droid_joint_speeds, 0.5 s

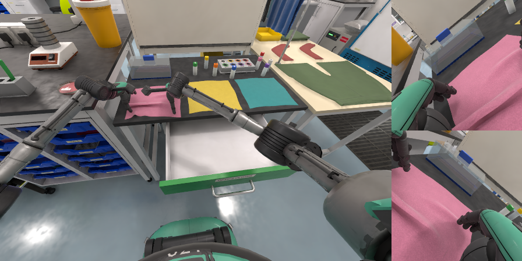R joints 66 12 -61 77 18 -66 51, 660 24 841, 18 5 -98, 98 11 19, 96, tips 15 -15 121, 21 106 124, 4 106 125, -13 107 121, -28 103 103. L joints 55 38 -42 86 34 -56 30, 679 213 844, 20 -6 -98, -98 8 -21, 92, tips 17 1 124, 21 -105 124, 4 -107 125, -12 -106 122, -28 -104 102. Torso joints 208. Base. Head -8 42. Camera 154 -12 1250, 61 -10 -78, -14 -99 2

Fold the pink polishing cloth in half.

[-0.01, 0.01, 0.00, 0.03, 0.00, -0.02, 0.01, 0.00, -0.001, -0.002, -0.001, 0.000, 0.000, 0.000, 0.000, 0.000, 0.000, 0.000, 0.000, 0.000, 0.000, 0.000, 0.000, -0.06, 0.06, 0.02, 0.10, -0.01, -0.01, 0.04, 0.00, 0.000, 0.000, 0.000, 0.000, 0.000, 0.000, 0.000, 0.000, 0.000, 0.000, 0.000, 0.000, 0.000, 0.000, 0.000, 0.000, 0.000, 0.000, 0.000, 0.00, 0.00]
